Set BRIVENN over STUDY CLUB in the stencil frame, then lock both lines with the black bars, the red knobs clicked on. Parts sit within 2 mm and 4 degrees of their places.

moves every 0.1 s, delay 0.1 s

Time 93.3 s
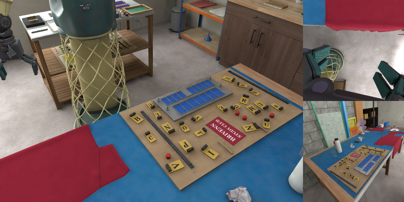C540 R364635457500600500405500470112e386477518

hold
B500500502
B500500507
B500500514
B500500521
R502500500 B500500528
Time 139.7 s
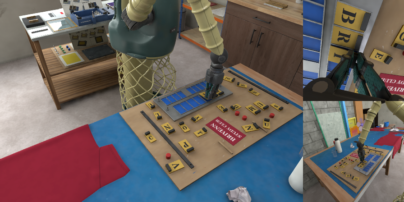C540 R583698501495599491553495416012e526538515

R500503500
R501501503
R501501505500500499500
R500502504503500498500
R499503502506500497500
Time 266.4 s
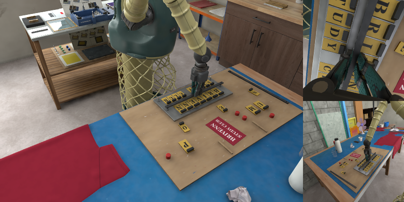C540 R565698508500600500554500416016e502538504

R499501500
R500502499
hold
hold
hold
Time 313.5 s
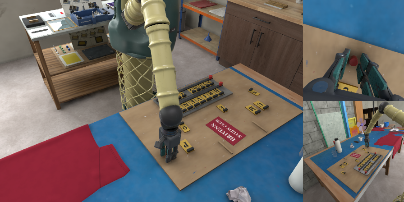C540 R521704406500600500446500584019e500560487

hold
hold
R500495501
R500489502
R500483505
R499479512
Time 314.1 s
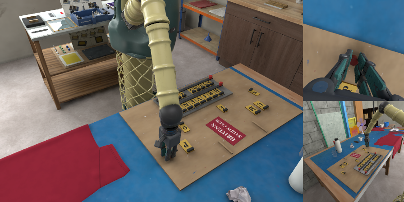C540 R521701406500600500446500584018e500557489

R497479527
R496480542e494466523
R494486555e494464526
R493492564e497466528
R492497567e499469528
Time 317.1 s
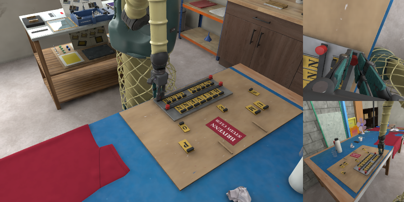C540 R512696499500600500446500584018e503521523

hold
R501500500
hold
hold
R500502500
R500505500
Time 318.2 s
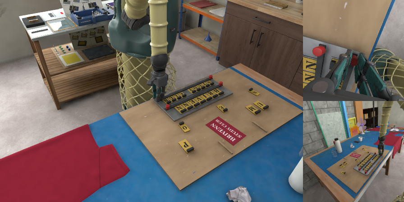C540 R512698499500600500446500584018e504523521

R500498500
R500496501
R500495501
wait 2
R501497500
R501499500500500500512
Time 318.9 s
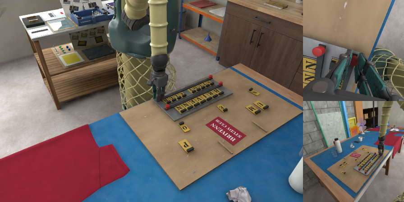C540 R512698499500600500446500584018e504523522

hold
hold
R500500501
hold
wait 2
R500497500
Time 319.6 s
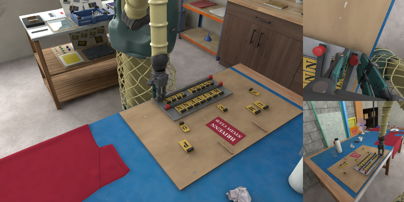C540 R512698499500600500446500584030e504523522

R500492500
R500486500
R499480500500500500530
R498475497
R496473492
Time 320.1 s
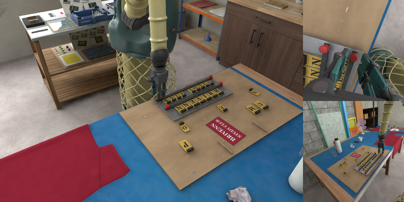C540 R511688498501600500446500584060e500516530

R492471485e482484521
R489470479e479486519
R487470475e480488517
R487472474e482491514
R489475478e485493512
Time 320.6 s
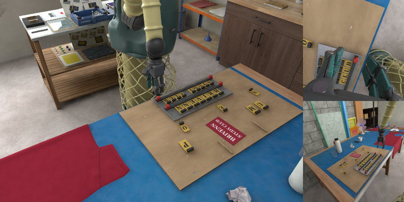C540 R505672486501600500446500584060e489509540

R491479483e490494510
R495485489e495495507
R498490494
hold
R500498500
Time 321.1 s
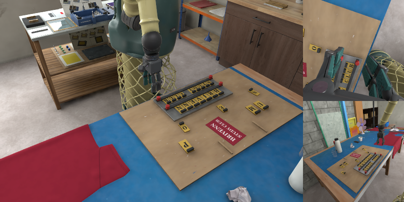C540 R503666481500600500446500584060e485507543

hold
hold
hold
hold
hold
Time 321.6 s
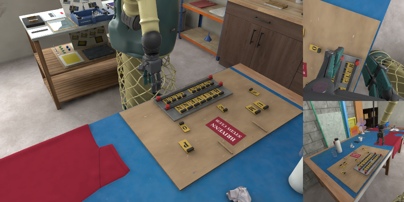C540 R503666481500600500446500584060e485507543

hold
hold
hold
hold
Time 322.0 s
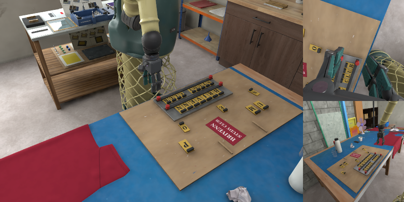C540 R503666481500600500446500584060e485507544

hold
hold
hold
hold
hold
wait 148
done
